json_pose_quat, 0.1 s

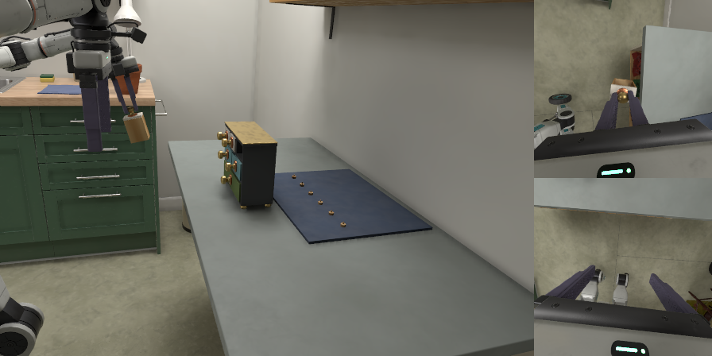R 429 -96 261, 0 0 -100, 0 -100 0, 128. L 436 530 182, 24 3 -97, 95 21 24, 24. Base. Camera 564 -951 497, 23 90 -36, 97 -22 6
{"right": {"position": [0.429, -0.096, 0.261], "rotation": [0.001, -1.000, 0.000, 0.000], "gripper": 0.128}, "left": {"position": [0.436, 0.530, 0.182], "rotation": [0.085, 0.621, 0.774, 0.090], "gripper": 0.024}, "base": [0.000, 0.000, 0.000]}

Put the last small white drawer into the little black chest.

{"right": {"rotation": [0.001, -1.000, 0.000, -0.001]}, "left": {"position": [0.452, 0.470, 0.184], "rotation": [0.111, 0.729, 0.660, 0.142], "gripper": 0.012}}
